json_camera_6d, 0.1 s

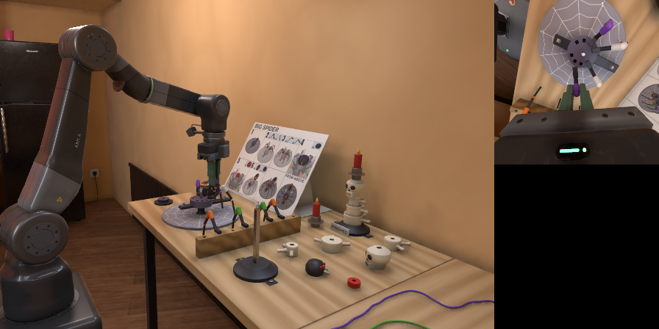R -102 50 1134, -2 98 21, 45 -18 87, 12. Base. Camera 427, 2 -98 -22
{"arm": {"position": [-0.102, 0.050, 1.134], "rotation": [-0.892, -0.111, 0.437, 0.451, -0.178, 0.875], "gripper": 0.012}, "base": [0.000, 0.000, 0.000]}

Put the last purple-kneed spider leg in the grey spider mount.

{"arm": {"position": [-0.102, 0.058, 1.143], "rotation": [-0.794, -0.144, 0.591, 0.608, -0.160, 0.777], "gripper": 0.000}, "base": [0.000, 0.000, 0.000]}
